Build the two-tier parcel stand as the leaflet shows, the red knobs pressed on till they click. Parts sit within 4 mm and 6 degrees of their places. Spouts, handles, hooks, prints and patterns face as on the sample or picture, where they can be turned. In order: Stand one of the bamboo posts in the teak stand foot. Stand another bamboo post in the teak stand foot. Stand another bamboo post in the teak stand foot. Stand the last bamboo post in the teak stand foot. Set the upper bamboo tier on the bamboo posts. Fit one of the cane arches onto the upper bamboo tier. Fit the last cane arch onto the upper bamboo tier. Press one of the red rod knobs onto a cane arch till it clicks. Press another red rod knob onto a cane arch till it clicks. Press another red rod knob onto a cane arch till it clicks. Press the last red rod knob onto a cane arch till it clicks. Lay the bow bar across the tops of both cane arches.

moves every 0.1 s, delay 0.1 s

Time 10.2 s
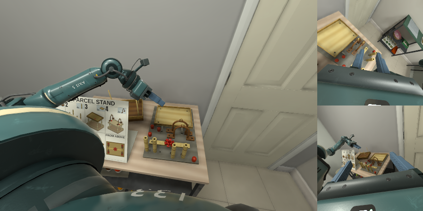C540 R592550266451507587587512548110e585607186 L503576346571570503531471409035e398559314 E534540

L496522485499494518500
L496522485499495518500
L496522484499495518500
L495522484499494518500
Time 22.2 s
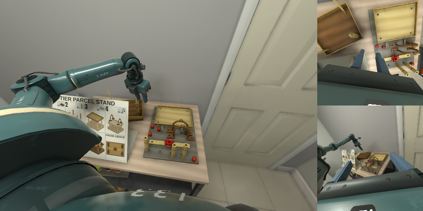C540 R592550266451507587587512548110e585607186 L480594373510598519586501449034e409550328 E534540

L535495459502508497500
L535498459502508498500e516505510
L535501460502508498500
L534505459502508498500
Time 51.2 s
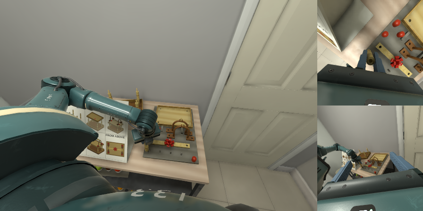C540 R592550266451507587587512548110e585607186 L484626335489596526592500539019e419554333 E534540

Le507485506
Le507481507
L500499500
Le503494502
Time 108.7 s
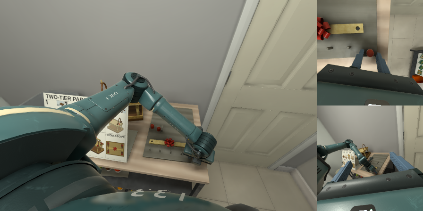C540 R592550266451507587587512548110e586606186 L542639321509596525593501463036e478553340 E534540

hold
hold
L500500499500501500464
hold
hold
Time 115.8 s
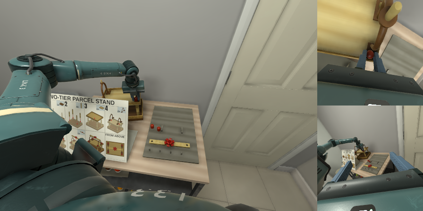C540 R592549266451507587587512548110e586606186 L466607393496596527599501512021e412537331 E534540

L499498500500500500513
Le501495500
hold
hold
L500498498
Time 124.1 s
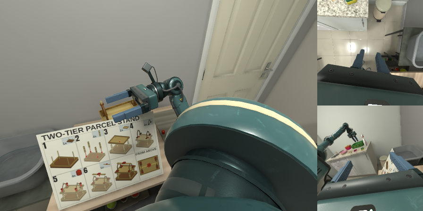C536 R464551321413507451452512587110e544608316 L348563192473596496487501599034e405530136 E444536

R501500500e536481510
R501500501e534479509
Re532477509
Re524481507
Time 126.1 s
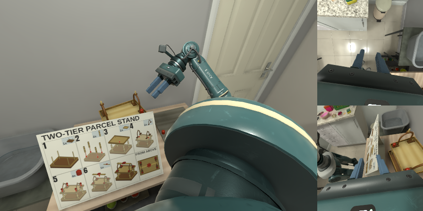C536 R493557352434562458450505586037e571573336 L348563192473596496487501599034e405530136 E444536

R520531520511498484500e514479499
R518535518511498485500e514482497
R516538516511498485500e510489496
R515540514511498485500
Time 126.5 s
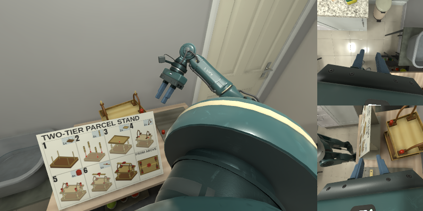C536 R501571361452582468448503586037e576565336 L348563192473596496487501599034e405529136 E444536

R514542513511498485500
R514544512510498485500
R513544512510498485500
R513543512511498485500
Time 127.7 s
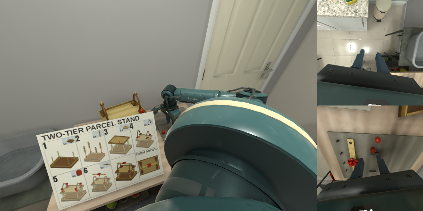C536 R517623376510599506442501582037e578558337 L348563192473596496487501599034e405530136 E444536

R501509501
hold
R500500499
hold
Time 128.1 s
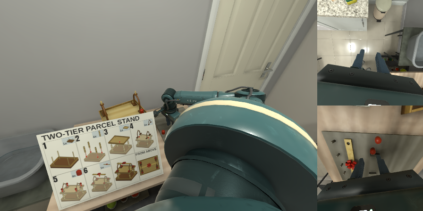C536 R517626377510599507442500582037e577558338 L348563192473596496487501599034e405530136 E444536

hold
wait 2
R499506503501501500500
R498512505
R498519506501501501500
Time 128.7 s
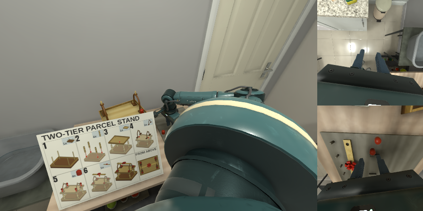C536 R517628377510599507443500582037e577557338 L348563192473596496487501599034e405530136 E444536

R499524507
R501522505501500500500
R501517502e492491508
R501513501e494493506
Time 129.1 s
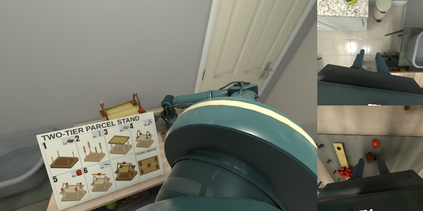C536 R517638379510599508443499582037e573554342 L348563192473596496487501599034e405530136 E444536

R501510501e497501502
Re499503500
R500502500
hold
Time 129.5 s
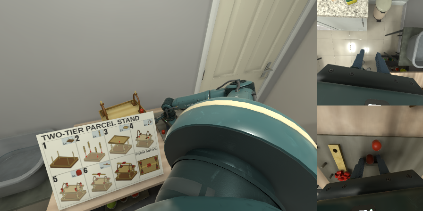C536 R517641380510599509443498582037e571553344 L348563192473596496487501599034e405530136 E444536

hold
R500500499500500500463
R500500499
hold
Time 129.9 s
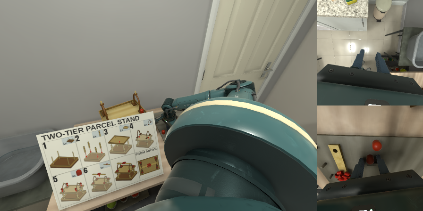C536 R517641380510599509443498582032e571553344 L348563192473596496487501599034e405530136 E444536

hold
hold
hold
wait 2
Re502507497
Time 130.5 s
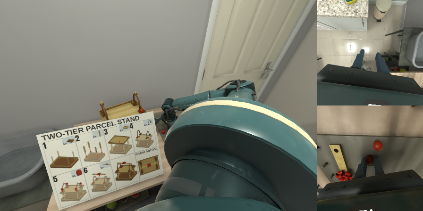C536 R517641379510599508444499583021e571553344 L348563192473596496487501599034e405530136 E444536

R498500502e505519492
Re506528488
Re506531485
R498500501e503532485
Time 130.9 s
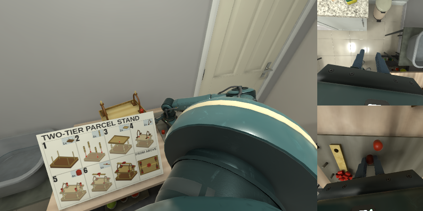C536 R517641379510599508444499583021e573559341 L348563192473596496487501599034e405530136 E444536

R498500501e501531485
R498500501e499525487
Re499513493
hold
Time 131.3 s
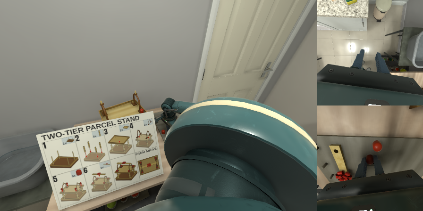C536 R517641380510599509444498583021e574572334 L348563192473596496487501599034e405529136 E444536

hold
hold
Re499503499
Re498511495
R499500500e497517491
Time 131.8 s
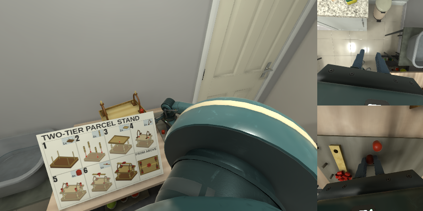C536 R517641380510599509444498583021e574573334 L348563192473596496487501599034e405529136 E444536

R499499499e497515492
R500493500e499506496
R501485500e502498500
R501474501499500500500e503492503
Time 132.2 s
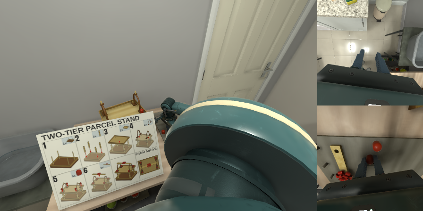C536 R517640380510599509444498583021e573579331 L348563192473596496487501599034e405529136 E444536

R499467503499499500500
R497466508500495500500
R494467514500490500500
R491465520499486500500
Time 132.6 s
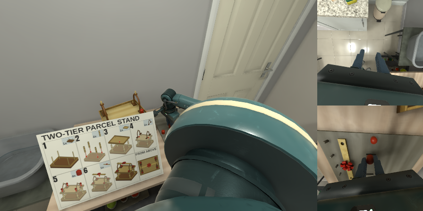C536 R516626381509599509441498581021e573574333 L348563192473596496487501599034e405530136 E444536

R489462526500483500500
R489462528500482500500
R488464527500482500500e486474519
R487471522500485500500e485479516
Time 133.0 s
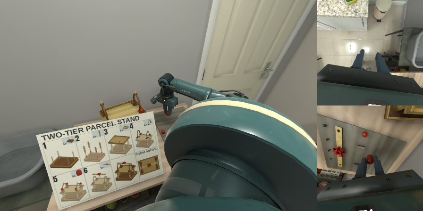C536 R512610392507599510423499564021e569562342 L348563192473596496487501599034e405530136 E444536

R487478518500488500500e487475514
R489481517500489501500e489483510
R487483519501488501500
R482485519501487500500
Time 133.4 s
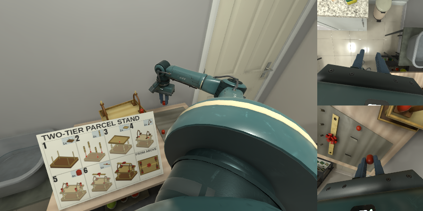C536 R507599400505599512412499547021e563553348 L348563192473596496487501599034e405529136 E444536

R478486520500486500500
R471488523500485500500
R464492525501483500500
R458495523501481500500
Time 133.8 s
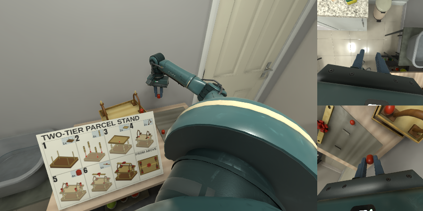C536 R498593409503599512404499527021e548560353 L348563192473596496487501599034e405529136 E444536

R455497520501481500500
R453498514501482500500
R453499509501482501500
R452500505501481501500
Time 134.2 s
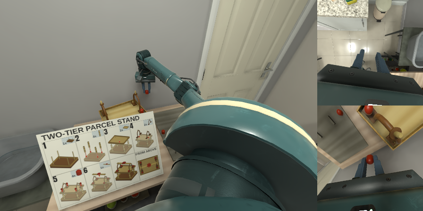C536 R479592418500599512400500499021e525559356 L348563192473596496487501599034e405529136 E444536

R453500501501482500500
R463502499501486500500
R476506499501490501500
R487512500
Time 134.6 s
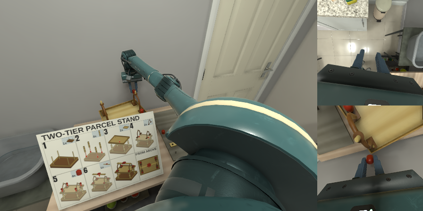C536 R460592418497599512404500473021e508554354 L348563192473596496487501599034e406529136 E444536

R494515500
R497510500500500500500
R499503500
hold
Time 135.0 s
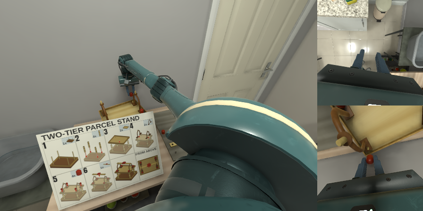C536 R456597418495599513405500469021e504554353 L348563192473596496487501599034e405529136 E444536

hold
hold
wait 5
R502506496
R504513493500500501500
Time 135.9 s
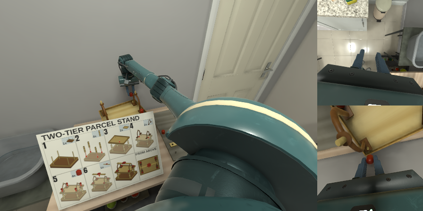C536 R456597418495599513405500469021e504554353 L348563192473596496487501599034e405529136 E444536

R505515493e514518499
R505514495
R502512497501500500500
R500510499
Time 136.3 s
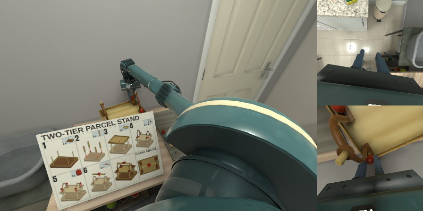C536 R457603416495599513405499469021e510561353 L348563192473596496487501599034e405529136 E444536

R500509499
R500510500
R500512500
R500512500
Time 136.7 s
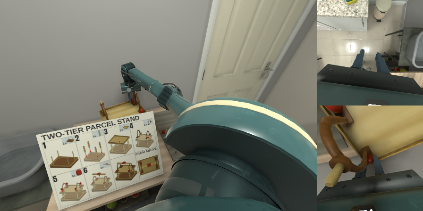C536 R457607416494599514405499469021e511563353 L348562192473596496487501599034e405529136 E444536

R500517500
R500521500
R500521500498500499500
hold
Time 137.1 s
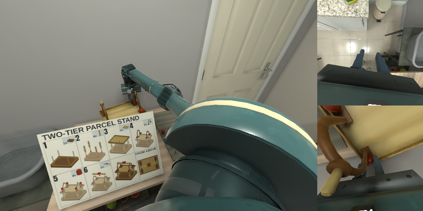C536 R457607417493599515405498469021e510564354 L348563193473596496487500599034e405530137 E444536

hold
R500520500
hold
hold
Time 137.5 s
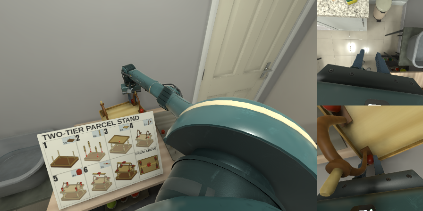C536 R457607417493599515405498469021e510563354 L348563193473596496487500599034e405530137 E444536

R500515500
R500509500
R500504499
R500499499
R500498499
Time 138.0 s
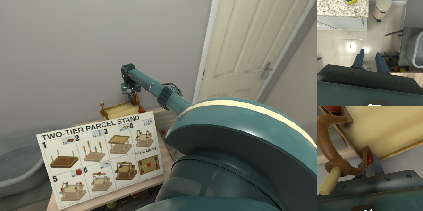C536 R457607416494599514405499469021e511563353 L348563192473596496487501599034e405529136 E444536

hold
hold
R500498499500500500513
hold
hold
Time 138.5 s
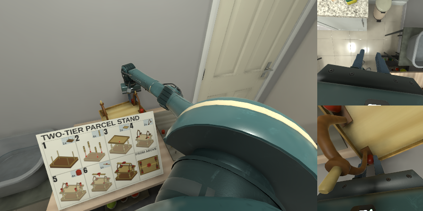C536 R457607415494599514405498469021e511563353 L348562192473596496487501599034e405529136 E444536

hold
R501497500
R501488499
R504479502500500500503
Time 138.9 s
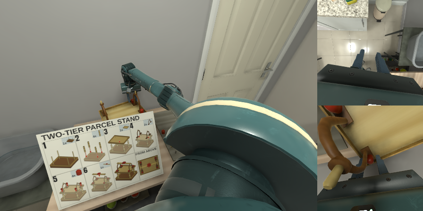C536 R458606415494599514405499469034e511563353 L348562192473596496487501599034e405529136 E444536

R510473509
R522478513
R536490511
R545499502e540509503
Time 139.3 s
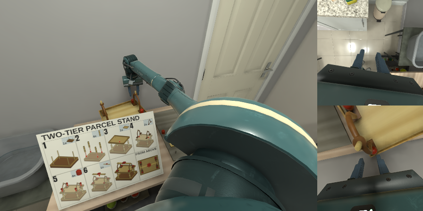C536 R463596418494599514405498469037e514558355 L348563192473596496487501599034e406529136 E444536

R547501487499499500500e553514498
R546501476
R545500470
R543501469
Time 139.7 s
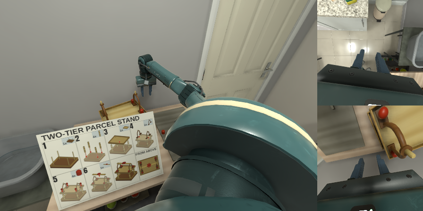C536 R483596414494599514405499468037e536562355 L348563192473596496487501599034e405530136 E444536

R540501470e562464487
R536502471e555437486
R532506470499500500500e541421483
R529509470e524426481
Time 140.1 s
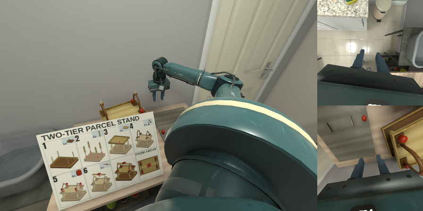C536 R500596401495599514405500468037e564546349 L348563192473596496487501599034e405530136 E444536

R527518469
R520530466
R507538470499500500500
R494543475
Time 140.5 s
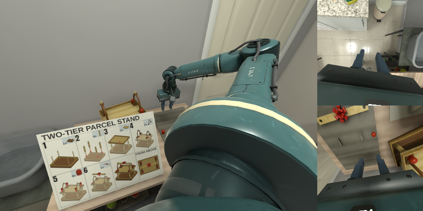C536 R511604387495599514406499467037e571521342 L348563192473596496487501599034e405529136 E444536

R489543481
R490539486
R493531493
R496522498500499500500
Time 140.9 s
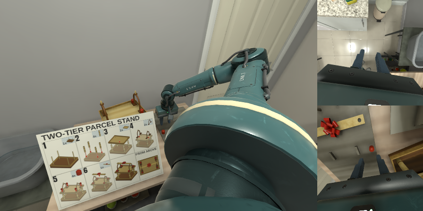C536 R508623378495599513406499467037e569530345 L348563192473596496487501599034e405529136 E444536

R499513500
hold
hold
hold
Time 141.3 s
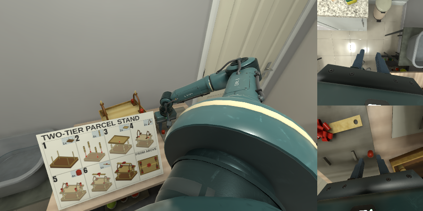C536 R507629378495599513406499466037e568535347 L348563192473596496487501599034e405529136 E444536

hold
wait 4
R499507502
R498515503500501500500
R497521503
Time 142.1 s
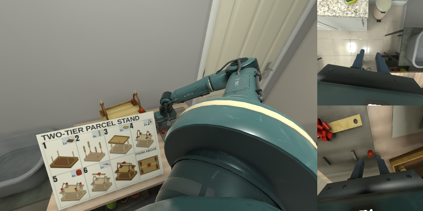C536 R507630378495599513406499466037e568536347 L348563192473596496487501599034e405529136 E444536

R497522503500500500500
R498518502
R499512501
R499506500
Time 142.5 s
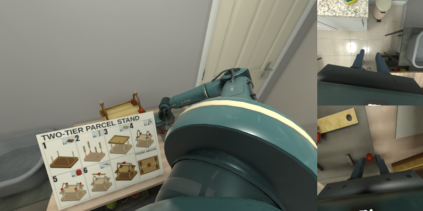C536 R505639380495599513406499467037e566544348 L348563192473596496487501599034e405529136 E444536

hold
R500500500
R500500500500499500463
hold
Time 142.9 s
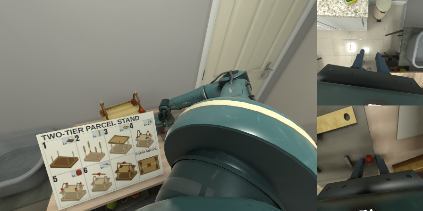C536 R505641380495599513406499467037e566546348 L348563192473596496487501599034e405529136 E444536

hold
hold
hold
hold
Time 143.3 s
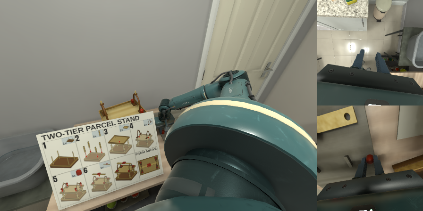C536 R505641380495599513406499466021e566546348 L348563192473596496487501599034e405529136 E444536

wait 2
R500493500
R500485500
R499475501
R498466501
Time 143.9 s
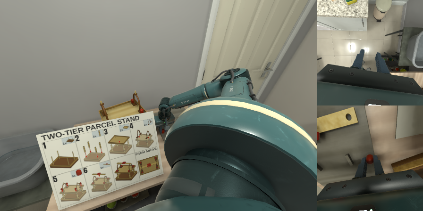C536 R505637380495599513406499466020e566543348 L348563192473596496487501599034e405529136 E444536

R493458502
R486453503500499500500
R481451503500498500500
R479452504499497500500
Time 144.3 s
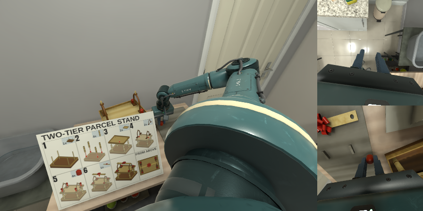C536 R502619380494599513406499466020e568535347 L348563192473596496487501599034e405529136 E444536

R478452504499497500500
R478453504500497500500
R478453504500497500500
R477453504500498500500
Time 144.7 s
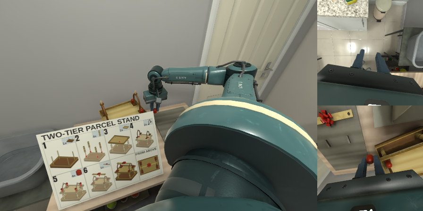C536 R493598382494599513408499461020e566540348 L348563192473596496487501599034e405529136 E444536

R474455505500498499500
R470458505500497499500
R465463505500497500500e447508514
R461468506501497500500e452490512
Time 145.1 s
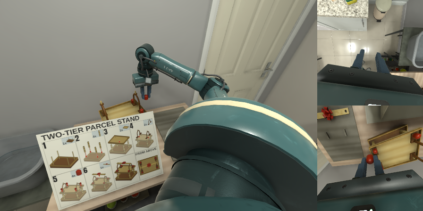C536 R482577383493599512409499458020e549556354 L348563192473596496487501599034e405529136 E444536

R456476507501497500500e453484509
R451485507501497500500e453481506
R448496508501497500500e457482502
R448505508e460482499
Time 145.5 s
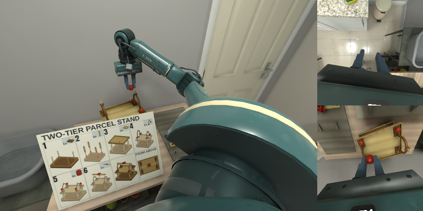C536 R463567386494599511411499454020e527550358 L348563192473596496487501599034e405530136 E444536

R450513508501498501500e462487496
R453520508501497501500e461495493
R455528507500497501500
R458534507500497501500
